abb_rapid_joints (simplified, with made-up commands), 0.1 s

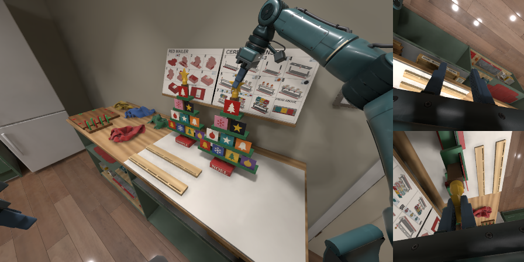R joints 119 39 -92 56 108 -97 -20, 588 -298 451, 26 23 -94, -65 76 1, 10. L joints 121 87 -105 133 98 -88 17, 341 315 259, 19 -11 -97, 49 87 0, 42. Torso joints 416. Base. Head -14 32. Camera 116 -22 566, 82 -20 -53, -24 -97 0
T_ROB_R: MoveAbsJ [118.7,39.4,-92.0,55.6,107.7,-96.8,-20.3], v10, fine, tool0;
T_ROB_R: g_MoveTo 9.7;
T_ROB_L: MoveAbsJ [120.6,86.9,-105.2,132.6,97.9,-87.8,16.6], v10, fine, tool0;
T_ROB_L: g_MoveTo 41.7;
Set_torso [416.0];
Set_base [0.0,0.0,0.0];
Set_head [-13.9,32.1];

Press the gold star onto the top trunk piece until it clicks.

T_ROB_R: MoveAbsJ [118.8,39.2,-91.9,55.2,107.7,-97.0,-20.4], v20, fine, tool0;
T_ROB_R: g_MoveTo 25.7;
T_ROB_L: MoveAbsJ [120.5,87.0,-105.3,132.6,97.8,-87.7,16.6], v10, fine, tool0;
Set_base [0.1,-0.1,0.0];
